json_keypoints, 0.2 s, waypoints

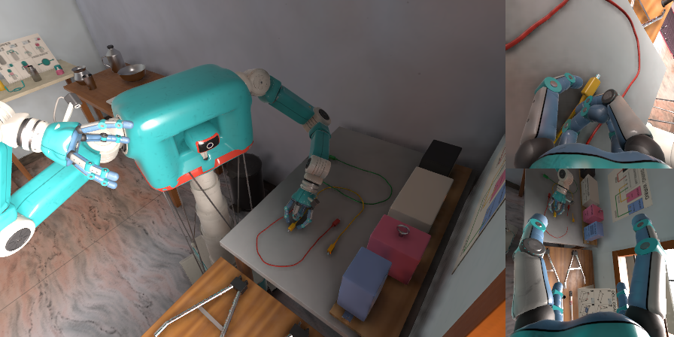R 339 -261 501, 38 76 -53, 92 -37 12, 126, tips 0 -73 123, 72 0 123, 0 72 123, -72 0 123. L 404 146 17, 17 -66 -73, 19 -71 68, 0, tips 0 -14 100, 22 0 123, 0 15 78, -22 0 123. Base. Camera 884 -273 834, -65 38 -65, 57 81 -10
{"right": {"points": [293.8, -351.8, 564.3, 271.8, -233.3, 492.1, 406.3, -287.8, 509.6], "thumb": [0.0, -72.6, 123.2], "index": [72.4, 0.0, 123.3], "middle": [0.0, 72.4, 123.3], "ring": [-72.4, 0.0, 123.3]}, "left": {"points": [383.3, 225.1, 104.9, 405.7, 138.9, 23.9, 401.9, 153.0, 10.3], "thumb": [0.0, -14.3, 100.4], "index": [21.7, 0.0, 122.9], "middle": [0.0, 14.7, 77.8], "ring": [-21.7, 0.0, 122.9]}, "base": [0.0, 0.0, 0.000]}

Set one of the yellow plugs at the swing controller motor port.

{"right": {"points": [293.9, -351.8, 564.5, 271.8, -233.3, 492.3, 406.3, -287.7, 509.7]}, "left": {"points": [384.2, 221.7, 101.8, 406.7, 135.6, 20.7, 402.9, 149.7, 7.1], "thumb": [0.0, -23.5, 85.2], "index": [21.7, 0.0, 122.7], "middle": [0.0, 17.0, 78.9], "ring": [-21.7, 0.0, 122.7]}}
